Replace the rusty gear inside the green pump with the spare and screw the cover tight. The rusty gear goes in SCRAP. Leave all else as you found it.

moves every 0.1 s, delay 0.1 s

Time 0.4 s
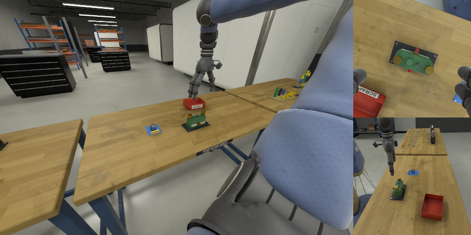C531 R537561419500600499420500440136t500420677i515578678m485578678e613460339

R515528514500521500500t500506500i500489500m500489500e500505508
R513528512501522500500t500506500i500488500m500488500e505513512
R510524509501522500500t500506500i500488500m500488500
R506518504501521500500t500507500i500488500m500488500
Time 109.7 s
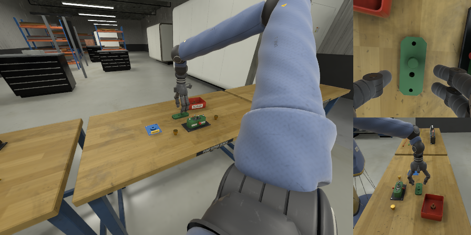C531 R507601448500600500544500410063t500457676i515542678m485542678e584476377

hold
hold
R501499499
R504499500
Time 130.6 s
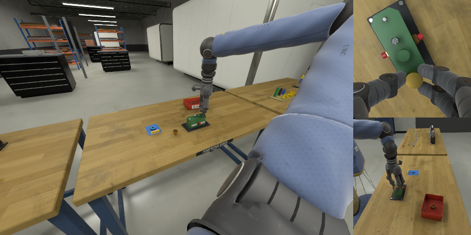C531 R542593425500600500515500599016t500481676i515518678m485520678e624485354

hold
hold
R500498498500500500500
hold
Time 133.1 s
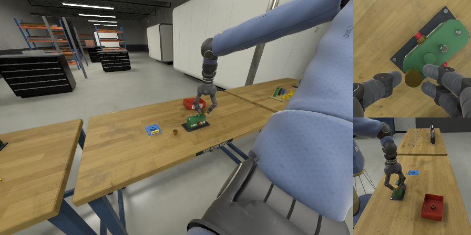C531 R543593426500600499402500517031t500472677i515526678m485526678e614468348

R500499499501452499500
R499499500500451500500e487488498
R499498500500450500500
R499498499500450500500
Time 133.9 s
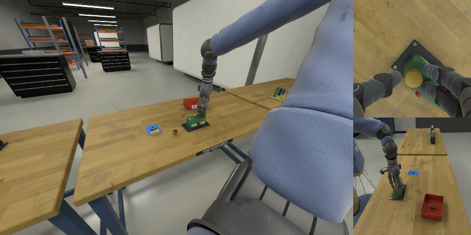C531 R543593426500600499474499403031t500472677i515526678m485526678e601455344

R499498499501450500500
R499499498501450500500e482488497
R499498498500449500500
R499498498500449500500
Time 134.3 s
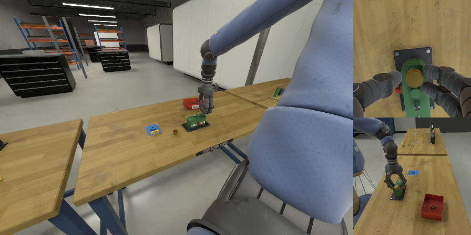C531 R542593426500600500547500412031t500472677i515526678m485526678e594449341

R499498498500450500500
R500499498500450500500
R500499497500450500500
R500498497501450500500
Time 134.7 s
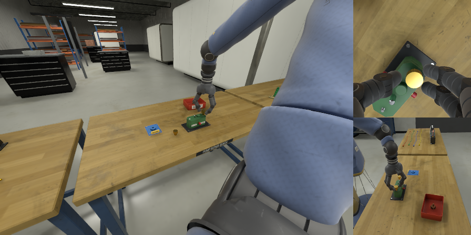C531 R542593426500600499595500468031t500472677i515526678m485526678e586444340

R500498497501451500500e491496500
R501498498500452499500e499501503
R501499498500452499500e502504505
R500499498500452500500e502503504
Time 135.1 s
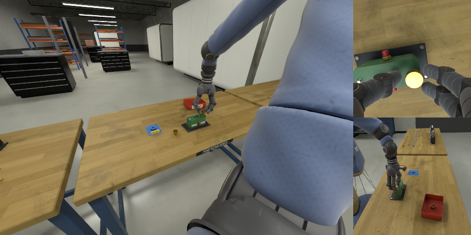C531 R543593426500600500592500540031t500472677i515526678m485526678e584443339

R500498498500452500500e501502503
R501498498500457500500e501503504
R500498498500475500500
hold
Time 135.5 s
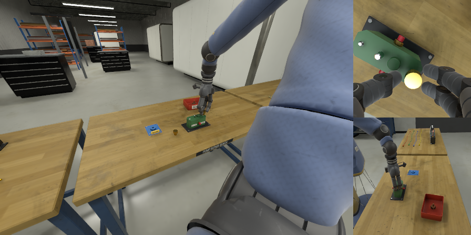C531 R543593425500600500549500587031t500472677i515526678m485526678e584442338

hold
R501499499500501500500t500502500i500498500m500498500e507507506
R501499499500502500500t500505500i500494500m500494500e512509507
Re508507507
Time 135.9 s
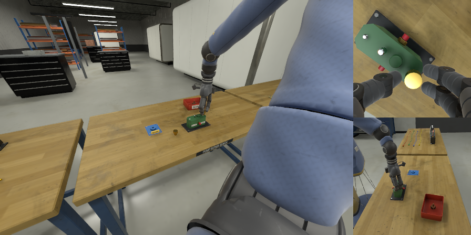C531 R543593426500600500548500588029t500473677i515525678m485525678e586444339

Rt500505500i500494500m500494500
R499498498t500500499i500494500m500494500
R499498498500501499500t500499500i500494500m500494500
R500498498500507500500t500499500i500494500m500499500e514511507
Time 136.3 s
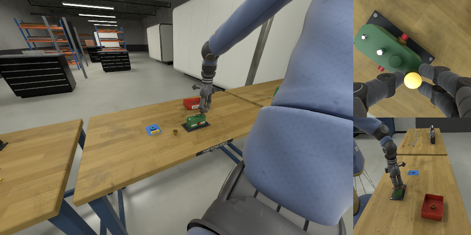C531 R543593425500600500549500587020t500476676i515518679m485519679e586444339

R500499498500515500500t500504499i500497498m500496498e531522511
R500499498500526500500t500511496i500492496m500491496e535527513
R499499498500536500500t500517494i500488494m500486494
R499498498500543500500t500517494i500487495m500486495
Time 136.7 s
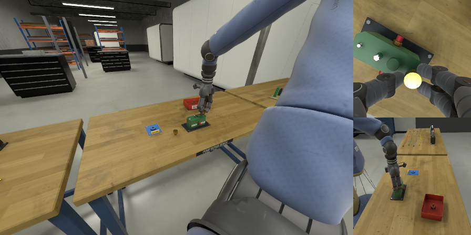C531 R542593426500600500571500570016t500478676i515516678m485518678e598452342

R499498498500547500500m500486495
R499498499500549500500
R500498499500550501500
R500498499501551501500
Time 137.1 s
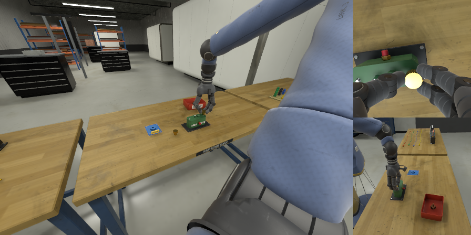C531 R542593426500600500600500507015t500479676i515516678m485518678e605459345

R500498499501551500500
R500498499500551500500e510515510
R500498499500551500500
R500498499500550500500
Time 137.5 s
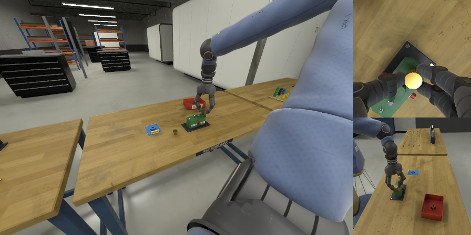C531 R543593426500600500577500436015t500479676i515516678m485518678e611465347

R500498499500550501500
R500498499501550501500
R500498499501548500500
R500499499500546500500e505511507
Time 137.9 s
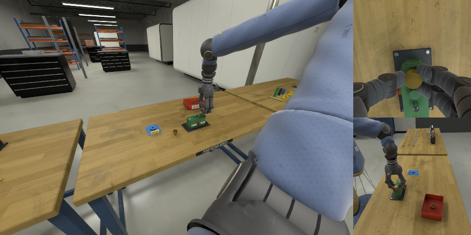C531 R543593426500600500514500401015t500479676i515516678m485518678e616472350

R500499499500545500500e501504504
R500498499500546500500
R500498499500547500500
R500499499501548500500
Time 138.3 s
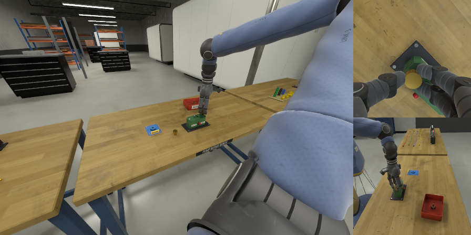C531 R543593426500600499448500415015t500479676i515516678m485518678e619475352

R500499498501549500500e509515505
R500498498501549500500
R500499499500548500500
R500499499500548500500
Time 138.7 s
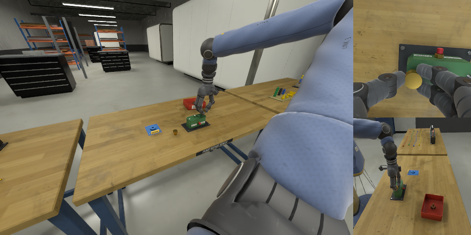C531 R543593426500600500404500471015t500479676i515516678m485518678e622481354

R500499498501549500500
R500499498501549500500e507514505
R500499498500547500500
R500499498500546500500e498497500
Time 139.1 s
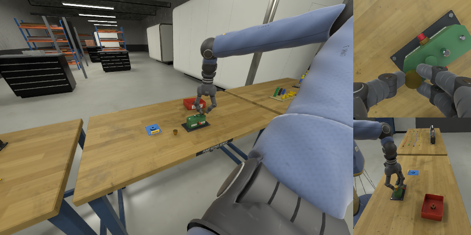C531 R543593425500600500409500542015t500479676i515516678m485518678e625486355

R500499498500545500500e496491498
R500499498501546500500
R500499498501548500500
R500499498500548501500e505513505
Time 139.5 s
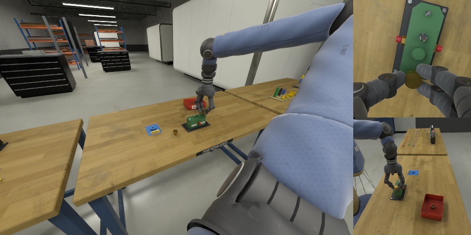C531 R543594425500600500456500590015t500479676i515516678m485518678e625486356

R500499498500546501500e502507503
R500499498500539500500e499501502
R500499498500522500500
R501499498500507500500
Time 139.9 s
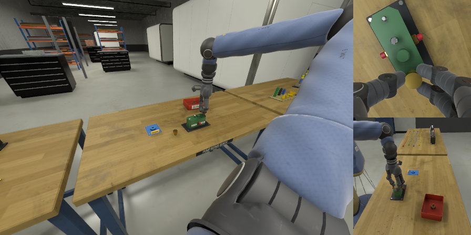C531 R542593425500600500516500599015t500479676i515516678m485518678e625487356

hold
hold
R500498498500500500500
hold
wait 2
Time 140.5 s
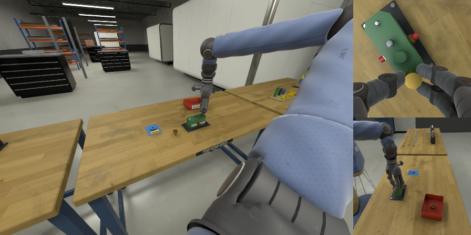C531 R542593425500600500519500598015t500479676i515516678m485518678e625487356

R500498498500500500500
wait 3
R500498498500498500500t500513494i500490496m500488495e497496499
R501499498500496499500t500506498i500496498m500495498e494489497
R501499498500492499500t500499500i500501500m500501500e491483495
R501499498500485500500t500498500i500502500m500502500e493485495
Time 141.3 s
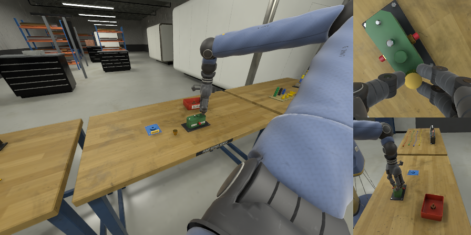C531 R542593425500600500515500599016t500479676i515517678m485519678e622482354

R501499498500470500500t500497500i500502500m500503500
R502499499500457500500t500496500i500503500m500504500
R502498499500452500500t500494500i500508500m500507500
R500498499500452500500t500497501i500509500e492488495
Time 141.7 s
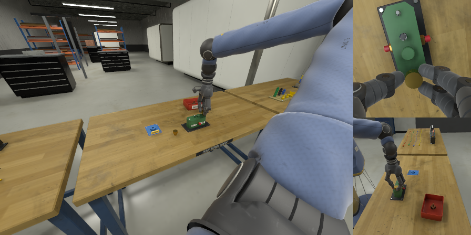C531 R543594425500600500466500594024t500475676i515521678m485522678e620477352

R500498499500453500500i500506500m500503500
R500498499500454500500i500502500
R501498499500456500500i500499500e498499501
R501498500500455500500
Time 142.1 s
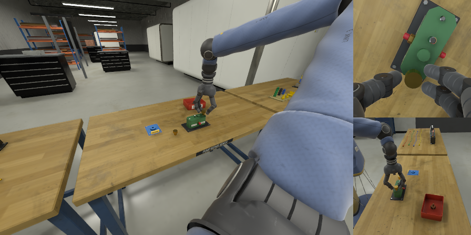C531 R543593425500600500414500551032t500473677i515527678m485526678e617472350

R500498500500453500500
R500498499500452499500
R499498499500452499500
R499498500500451500500e488487497
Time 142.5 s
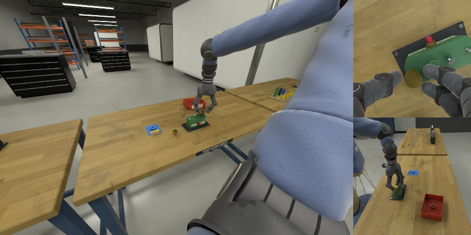C531 R543593426500600500401500483031t500473677i515526678m485526678e613467348

R500499500500451500500
R500498499500451500500
R499498499500451500500
R499498499500450500500e486487497
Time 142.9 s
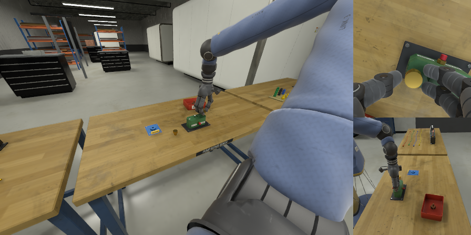C531 R543593426500600500438500421031t500473677i515526678m485526678e607461346

R500498499500449500500
R499498499500449500500
R499498499500449500500e484487497
R500498498500450500500
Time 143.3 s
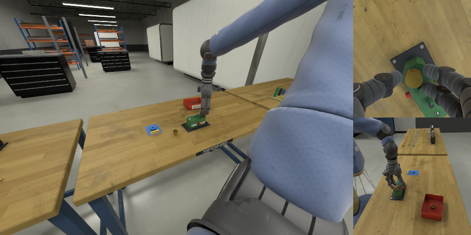C531 R543594426500600499509499400031t500473677i515526678m485526678e600454344

R499498498500450500500
R499498498501449500500
R500499498500449500500e482488497
R500498498500449500500
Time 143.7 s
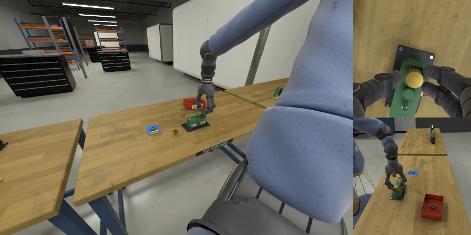C531 R542594426500600500575500434031t500473677i515526678m485526678e592448341

R499498498500449500500
R500498497500450500500
R500498497500451500500
R500498497500452500500e490496500
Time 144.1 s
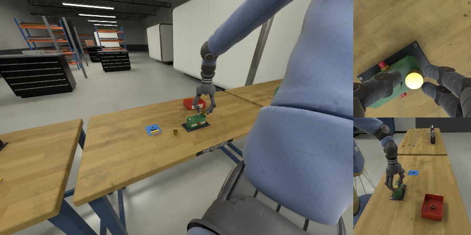C531 R542594426500600500600500504031t500473677i515526678m485526678e584443339

R500498498500452500500e497500502
R501499498500451500500e501503504
R501499498500451500500e502503504
R501498498500455499500e502503504
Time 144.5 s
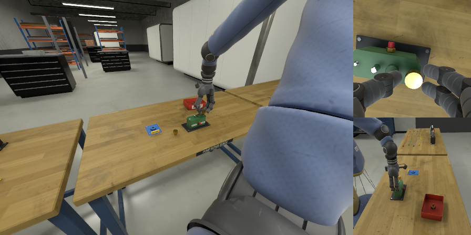C531 R543594425500600500572500569031t500473677i515526678m485526678e583443339

R500498498500472499500
R500498498500490500500
hold
hold
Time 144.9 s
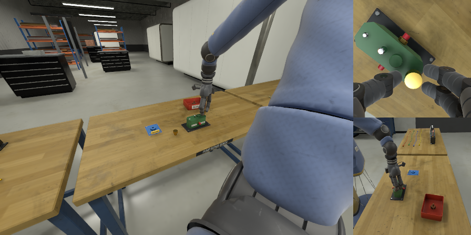C531 R543593425500600500545500590031t500473677i515526678m485526678e584442338

R500499499500501500500t500505500i500496500m500495500e507506506
R499499499500502500500t500506500i500495500e511509507
Rt500506500i500495500m500494500e508507506
Rt500506500i500495500m500494500
